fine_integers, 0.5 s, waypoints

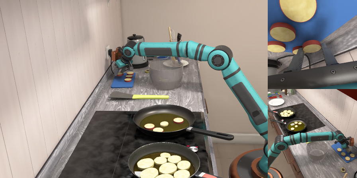R 723 -768 42, 22 -53 -81, 92 39 0, 46. Camera 1311 1169 717, -31 -88 -37, -93 35 -5
72344,-76807,4233,14327,21566,-4582,4583

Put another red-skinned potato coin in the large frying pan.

73301,-67707,12595,12206,22645,-3918,4444
